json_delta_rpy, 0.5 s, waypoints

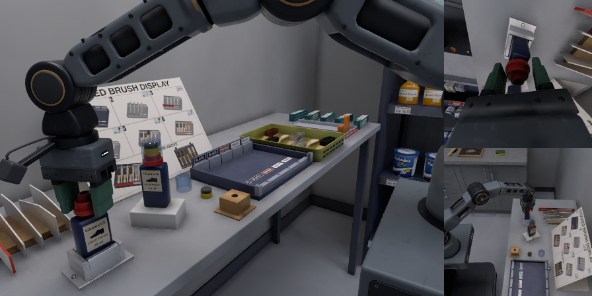R 572 299 120, 0 0 -100, 92 38 0, 50. Base. Camera 127 526 346, 57 -76 -30, -81 -59 -4

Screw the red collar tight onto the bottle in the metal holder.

{"arm": {"position": {"x": 0.6, "y": 1.2, "z": 1.0}, "rotation": {"roll": 0.0, "pitch": 0.0, "yaw": 62.8}}, "base": {"forward": 0.2, "left": 0.0, "turn_left": 0.0}}
